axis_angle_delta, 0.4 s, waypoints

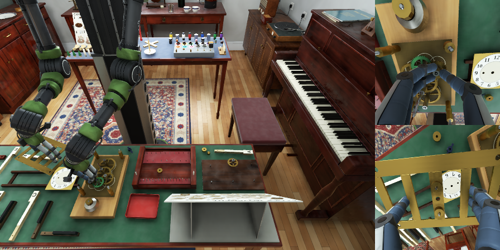R 445 -230 948, 0 0 -100, 40 92 0, 109, tips 0 -63 146, 12 63 147, -12 63 147. L 533 -32 888, 1 5 -100, -17 -98 -5, 5, tips 0 12 145, 12 -9 147, -12 -11 146. Base. Camera 980 401 1655, -71 0 -71, 1 100 -1

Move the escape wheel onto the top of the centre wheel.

right position: 0.0 0.0 0.2; gripper: 9.4; thumb: 0.0 3.4 0.1; index: 0.0 -2.7 0.2; middle: 0.0 -2.8 0.2
left position: 0.0 0.1 0.0; gripper: 0.0; thumb: 0.0 -0.3 -0.2; index: 0.0 0.5 -0.2; middle: 0.0 0.4 -0.2
base: 0.0 0.0 0.0
